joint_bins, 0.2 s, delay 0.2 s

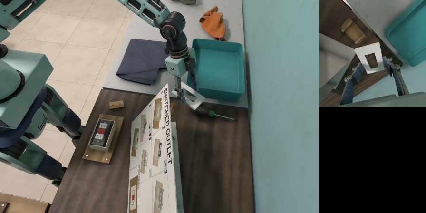R joints -59 69 -59 86 58 45 20, 629 192 938, 29 -15 -95, 50 86 2, 69. Torso joints 456. Base. Camera 611 -326 1601, -11 54 -83, 98 18 -1

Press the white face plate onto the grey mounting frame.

103 125 118 149 128 134 155 108 128 128 128 128
